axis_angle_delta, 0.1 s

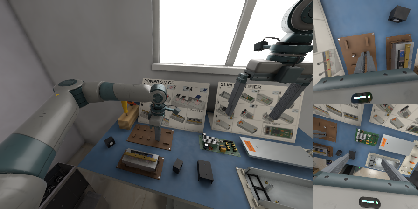R 473 -262 272, 0 0 -100, 0 -100 0, 128. L 531 63 34, 0 0 -100, -100 10 0, 8. Base. Camera 144 12 484, 84 13 -53, 15 -99 0

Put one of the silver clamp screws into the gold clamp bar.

right position: 0.0 0.0 0.0; rotation: -0.61 -0.79 -0.01 0.1
left position: 0.0 0.0 0.3; rotation: -0.55 -0.83 0.11 0.1; gripper: 0.0
base: 0.0 0.0 0.0
